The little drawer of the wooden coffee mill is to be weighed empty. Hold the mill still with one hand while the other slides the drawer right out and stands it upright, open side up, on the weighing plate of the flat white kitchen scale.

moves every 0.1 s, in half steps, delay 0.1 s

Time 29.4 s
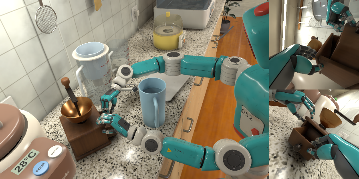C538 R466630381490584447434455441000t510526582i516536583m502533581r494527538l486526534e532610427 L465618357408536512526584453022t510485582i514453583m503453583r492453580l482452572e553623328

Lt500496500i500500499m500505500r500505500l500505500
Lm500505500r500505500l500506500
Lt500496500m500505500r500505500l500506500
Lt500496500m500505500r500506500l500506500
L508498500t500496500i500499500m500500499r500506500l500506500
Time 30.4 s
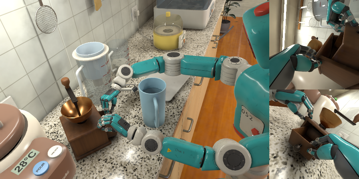C538 R466630381490584447434455441000t510526582i516536583m506533581r493528537l486527534e532610427 L465618357408536512526584453009t510478582i514456582m502461583r492464581l482462572e553623328

Lt500493497i500503499
Rm499493496 Lt500493498
Lt500492498m501504499l500501500
hold
Rm502492495
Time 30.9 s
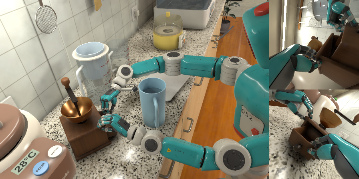C538 R466630381490584447434455441000t509526582i516536583m501533582r493528537l486528533e532610427 L465618357408536512526584453009t510478582i514456582m502461583r492464581l481462572e553623328

hold
hold
Ri495483491m501493496
R506498500
R514496504500502500500
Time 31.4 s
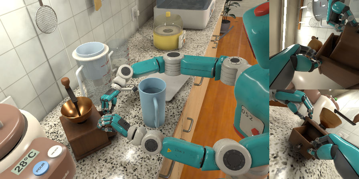C538 R466630381490584447434455441000t509526582i516536583m502533582r493528537l486528533e532610427 L465618356407536512526584453009t511478582i514456582m503461583r492464581l481463572e553623328

R524494510500504500500
R534494515
R543496519500502500500
R548496524 Lt499491497m500505498
R551496525 Lt499490496i500504499
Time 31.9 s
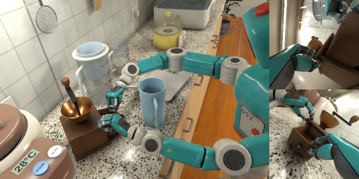C538 R472629384488584448432455442000t509525582i516535583m501533582r493528537l486528533e537610435 L465618357407536512526584453009t511478582i514456582m503461583r492464581l481463572e553623328

R546496522 Lt500489496m500506497
R539496520 Lt499493498i500502500m500505498
R526492526
R513486538501498498500i495483490m502492495
R503484553503498495500
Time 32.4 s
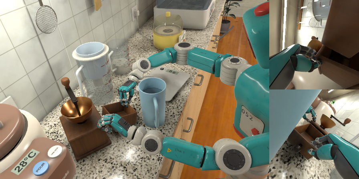C538 R482628391488584448432455442000t509525582i516535583m501533582r493528537l486528533e545609444 L465618357407536512526584453009t510478582i514456582m502461583r492464581l481463572e553623328

R498482567504496493500
R517482574505496490500i496484491m501493496
R545482577505496490500
R568482576505496490500i496485492m500494497
R579482573507496490500
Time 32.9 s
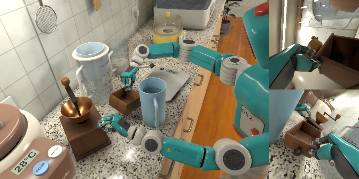C538 R486624409496587451431462439000t506526582i515533582m505535582r493528537l486528533e551608448 L465618357407536512526584453009t510478582i514456583m502461583r492464581l481463572e553623328

R584484569505496490500t508523488
R586490567504496493500t509523489m498491495e563498524
R586494567504496493500t511522489m498489494e561504518
R586496567504496493500t513521490m499487492e560506512
R580496562502498493500t515522489m500486491
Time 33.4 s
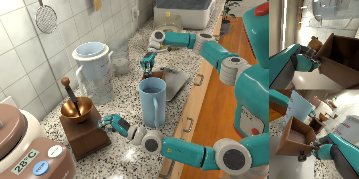C538 R508621429505589455430471435000t501528580i515530581m503537583r493528537l486528533e570606456 L465618357408536512526584453009t510478582i514456583m502461583r492464581l481463572e553623328

R572500556503498495500t515520490i497492495m497487492
R553512541t511521489i498495498
R534526524501498498500
R517530510t512521489i497493496
R509524502
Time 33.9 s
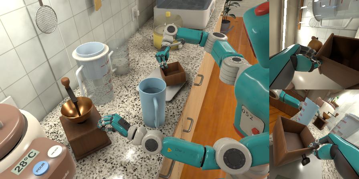C538 R524624442509590457430475433000t500531579i515528581m504537584r493528537l486528533e582607457 L465618357407536512526584453009t510478582i514456583m502461583r492464581l481463572e553623328

R504512499
hold
R502502499
Rt515520490i497493496 Lt499491497i500504499
Lt499492497i500503499
